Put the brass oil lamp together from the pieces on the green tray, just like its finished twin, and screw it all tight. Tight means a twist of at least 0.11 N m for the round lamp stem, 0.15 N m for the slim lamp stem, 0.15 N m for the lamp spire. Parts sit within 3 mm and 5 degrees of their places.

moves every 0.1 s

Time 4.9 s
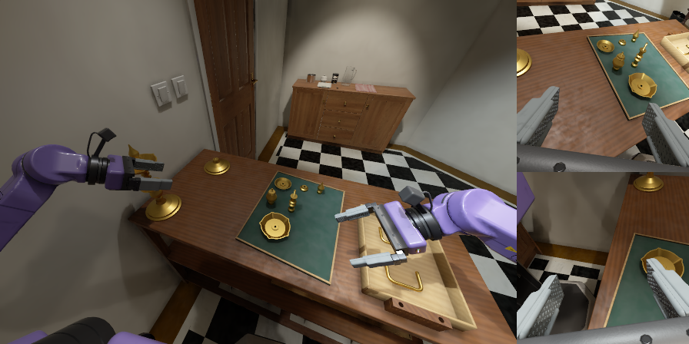C540 R550593301416555505500491600094e633561224 L433583345571553547558493419094e370588246 E512541

hold
R500498500 L500498500
R500492500e500492500 L500492500e500492500
R500484500e500484500 L500484500e500484500
R500476500e500477500 L500476500e500477500
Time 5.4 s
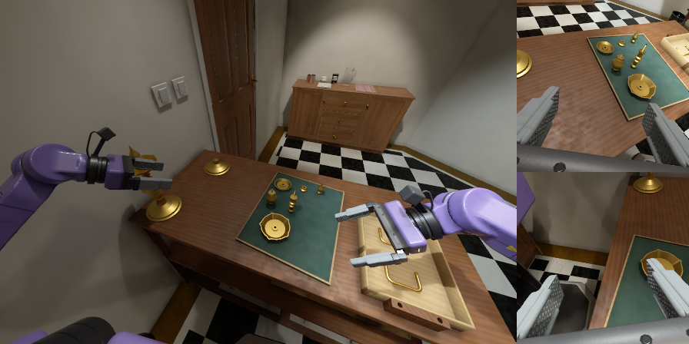C540 R550593301416555505500491600094e633561224 L433582345571553547558493419094e370588247 E512541

R500471500e500474500 L500471499e500475502
R500470500e500474500 L500470500e500474502
R500472500e500474500 L500471500e500474501
R500474500e500474500 L500473500e500474500
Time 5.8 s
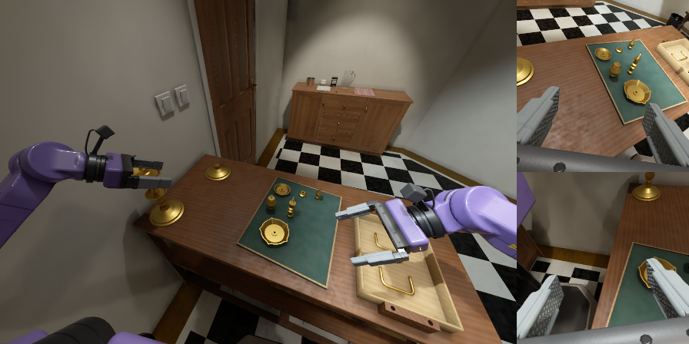C540 R550592302416555505500491600094e633561224 L433581345571553547558493419094e370588247 E512541

R500474500e500474500 L500474500e500474500
R500475500e500474500 L500475500e500474499
R500475499e500474500 L500475500e500474499
R500476500e500474499 L500476500e500474499
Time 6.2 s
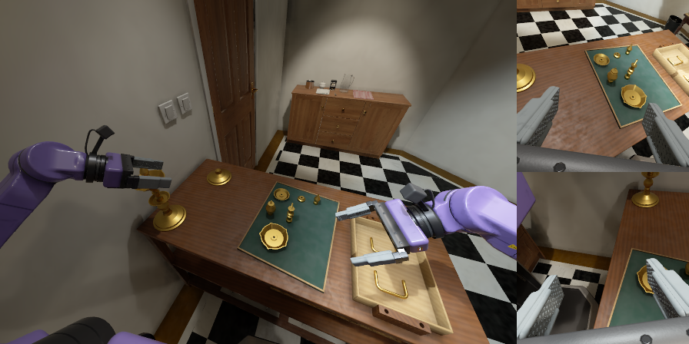C540 R550592302416555505500491600094e633561224 L433581345571553547558493419094e370588247 E512541

R500479500e500476500 L500480500e500476498
R500486500e500482500 L500487500e500482498
hold
hold
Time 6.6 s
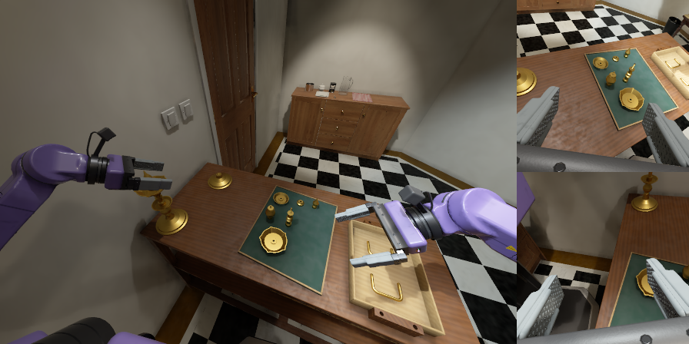C540 R550593302416555505500491600094e633561224 L433582345571553547558493419094e370588247 E512541

hold
hold
hold
B500500499
B500500495
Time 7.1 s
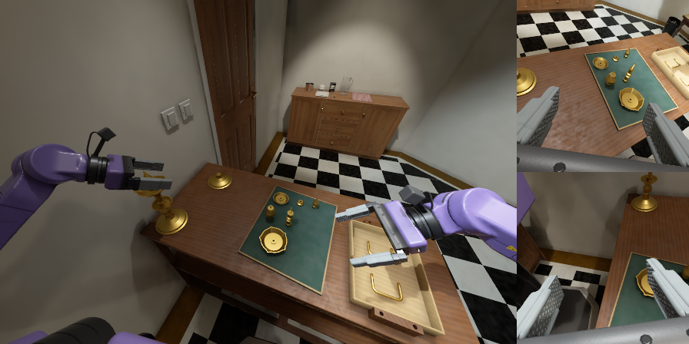C540 R550593302416555505500491600094e633561224 L433582345571553547558493419094e370588246 E512541

B500500488
B500500480
R501500500 L502499500 B500500473
B500500466
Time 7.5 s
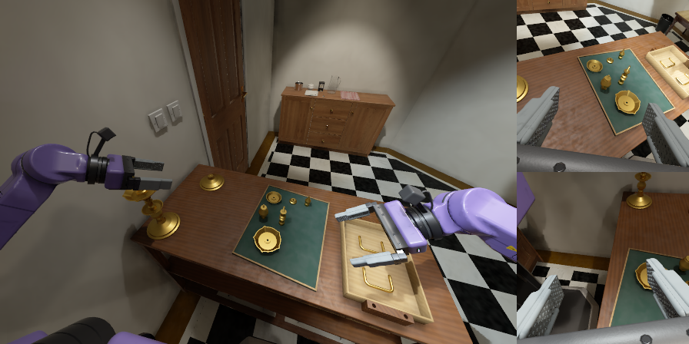C540 R550593301416555505500491600094e634561224 L433582345571553547558493419094e370588246 E512541

R501500499 B500500460
R501500499 B500500454
B500500449
B500500443
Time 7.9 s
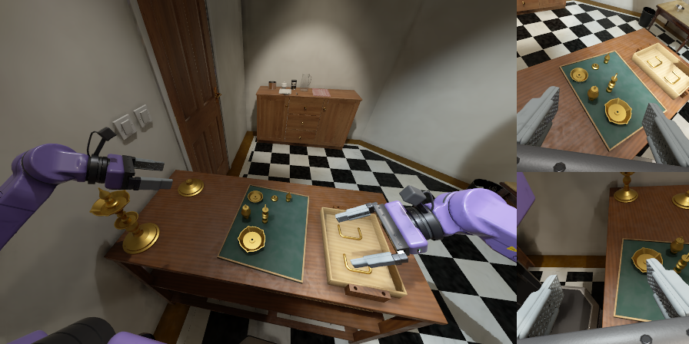C540 R550593301416555505500491600094e633561226 L434582345571553547558493419094e369587244 E512541

L501500500 B500500438
B500500433
R501500500 B500500429
B500500425
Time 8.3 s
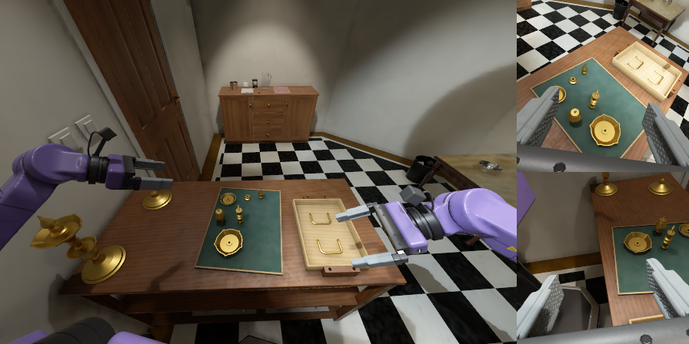C540 R550593301416555505500491600094e633561223 L434582345571553547558493419094e370587247 E512541

B500500422
B500500419
B500500417
L501499500 B500500415
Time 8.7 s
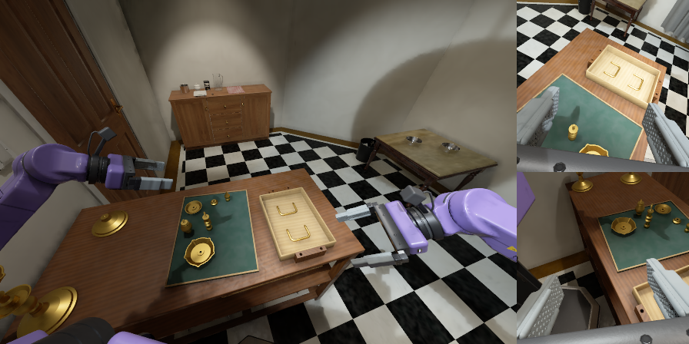C540 R550593301416555505500491600094e633561228 L434582345571553547558493419094e369587243 E512541

B500500414
B500500413
L500500500 B500500413
B500500414
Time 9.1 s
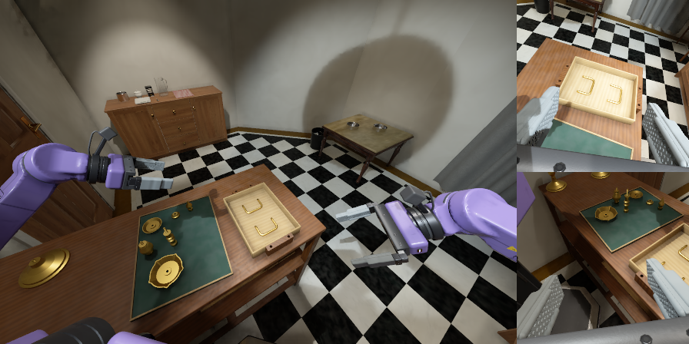C540 R550593301416555505500491600094e633561228 L434582345571553547558493419094e369587243 E512541

B500500415
B500500417
B500500419
B500500422
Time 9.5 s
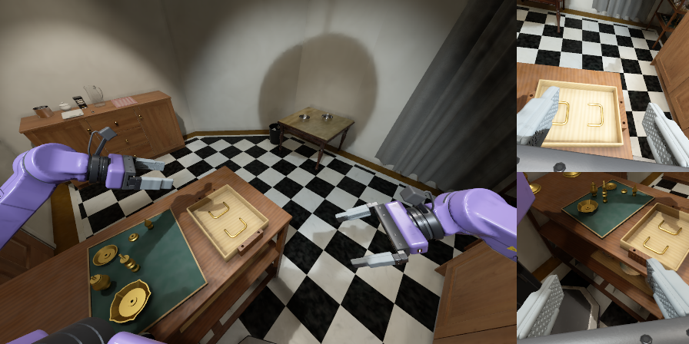C540 R550593301416555505500491600094e633561227 L434582345571553547558493419094e369587243 E512541

B500500425
B500500429
B500500433
L499500499 B500500438
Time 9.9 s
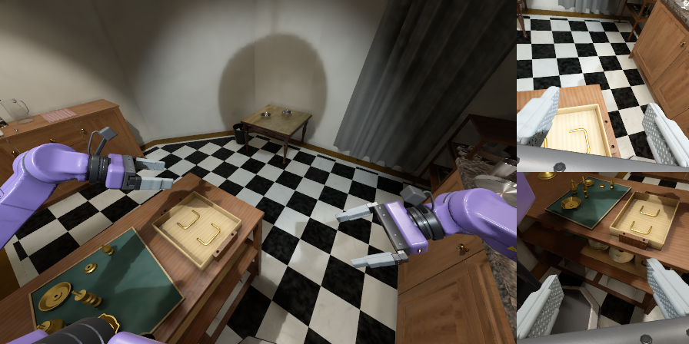C540 R550593301416555505500491600094e633561227 L434582345571553547558493419094e369587244 E512541

B500500443
B500500449
B500500455
B500500461
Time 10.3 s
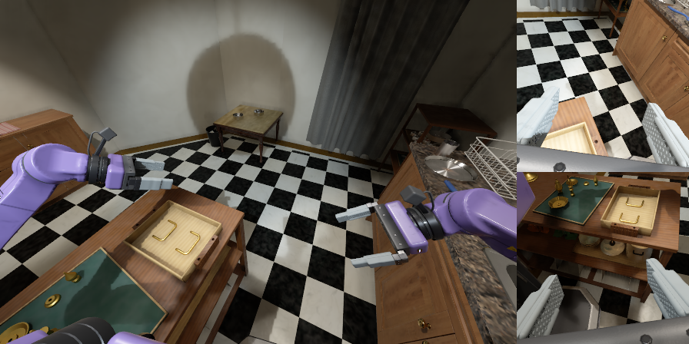C540 R550593301416555505500491600094e633561225 L434582345571553547558493419094e369587245 E512541

R499500500 L499500500 B500500467
B500500474
B500500481
L499500499 B500500488
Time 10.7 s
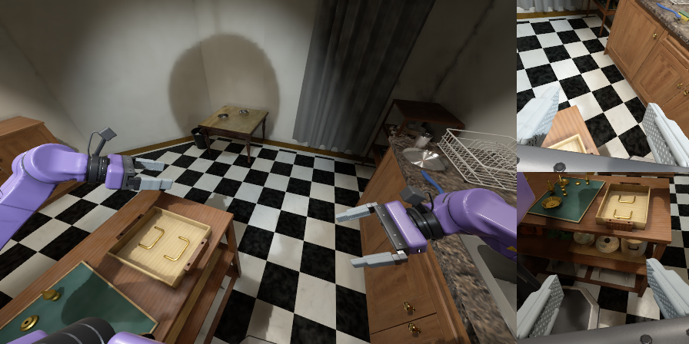C540 R550593301416555505500491600094e633561224 L434582345571553547558493419094e370587246 E512541

R499500500 L498500499
B494500499
B481500500
B467500500
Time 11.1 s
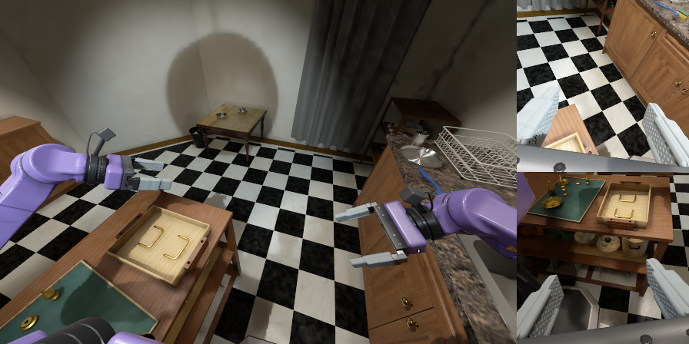C540 R550593301416555504500492600094e633561223 L433583344571553546558493419094e370587246 E512541

B455500500
L499496493 B446500500
B440500500
R500499500 B438500500
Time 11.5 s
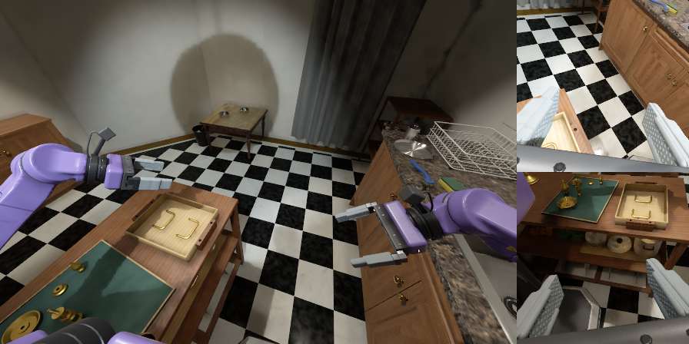C540 R550593301416555505500491600094e634561227 L433582345571553547558493419094e371588250 E512541

B440500499
B447500499
B456500499
B468500500
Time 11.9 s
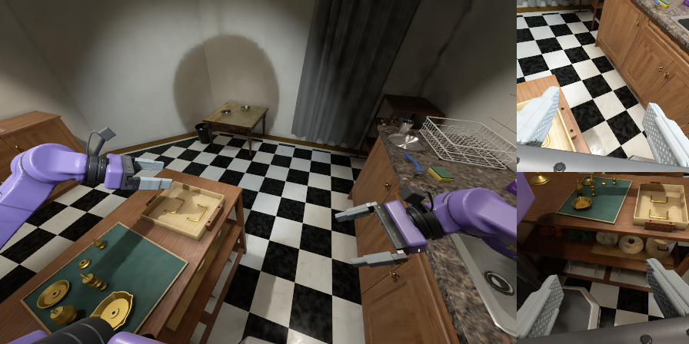C540 R550593302417555505500491600094e634561227 L433582345571552547558494419094e371588250 E512541

L501502504 B482500500
B496500502
R501502505 B503500509
B507500520
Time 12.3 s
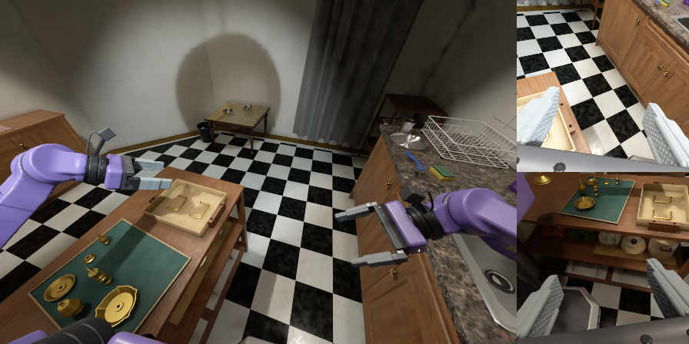C540 R550593301416555505500491600094e633561222 L433582345571553547558493419094e370588247 E512541

B509500532
L498499498 B512500541
R498499499 B514501550
L498500500 B517501559
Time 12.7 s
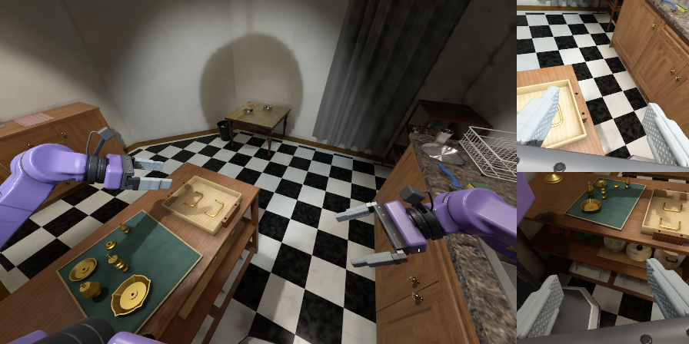C540 R550593302416555505500491600094e633561220 L433582345571553547558493419094e371588249 E512541

R499501503 B519501566
B520501570
B522501576
B523502580
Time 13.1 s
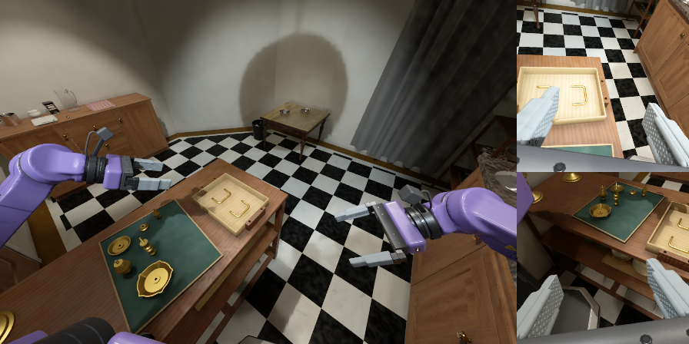C540 R549593302416555505500491600094e633561219 L433582345571553547558493419094e370588249 E512541

B523502582
B523502581
B523502580
B523502578
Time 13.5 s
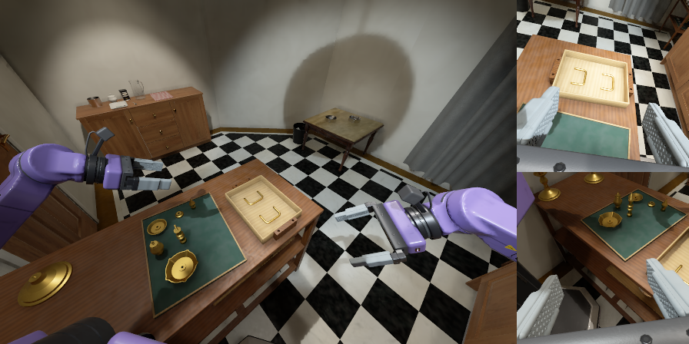C540 R549593302416555505500491600094e633561224 L433582345571553547558493419094e370588246 E512541

B522502574
B520501569
B518501563
L500500499 B516501556
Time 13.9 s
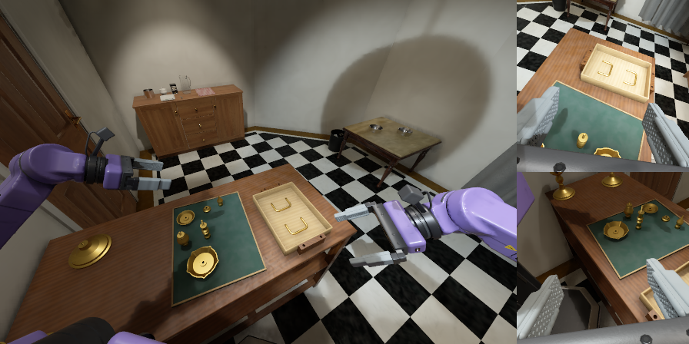C540 R549593302416555505500492600094e633561220 L433582344571553547558493419094e370588248 E512541

B514501548
B511501538
R501500499 L501500500 B508501528
B505500517
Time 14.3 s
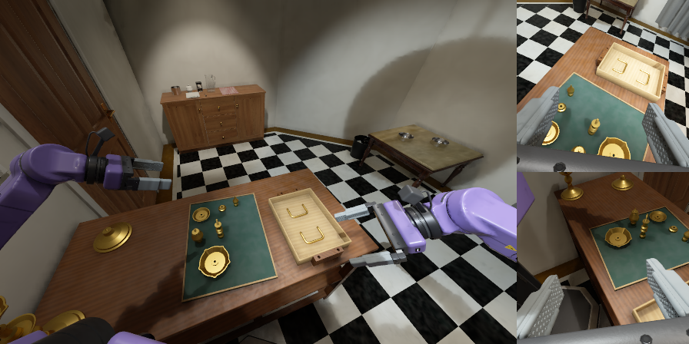C540 R550593302416555505500492600094e633561223 L433582345571553547558493419094e370588246 E512541

R502499498 L502499499 B502500507
hold
hold
hold
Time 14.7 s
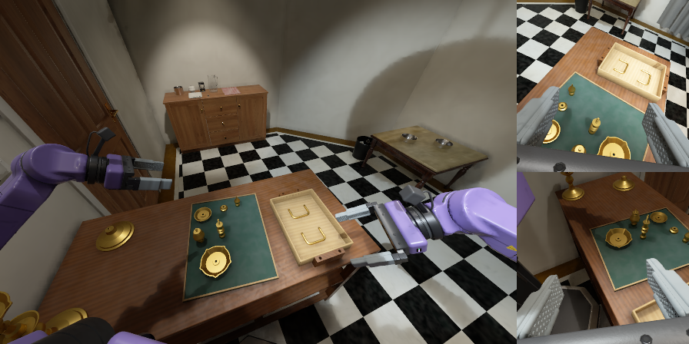C540 R550593302416555505500491600094e633561224 L433582345571553547558493419094e370588247 E512541

hold
hold
E508501
E532505
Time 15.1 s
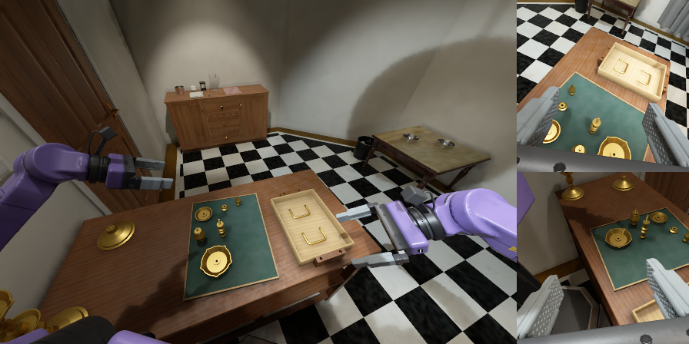C540 R551593301417555506502491600094e633561222 L435582346572553545557493418094e370588249 E513541

E565510
E595515
E610517
E605516
